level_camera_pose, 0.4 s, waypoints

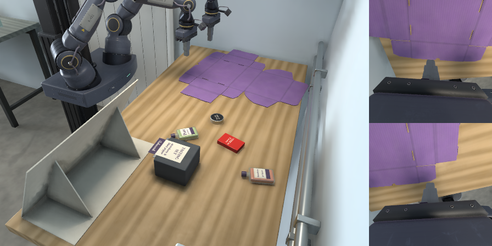R 10 542 1208, 0 100 0, -56 0 -83, 0. L 134 541 1393, 0 100 0, -56 0 -83, 0. Base. Camera 1459, 0 62 78, 100 0 0
R503635552500600500444500417000 L534635598500600500444500417000 B500500500

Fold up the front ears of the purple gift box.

B514554508
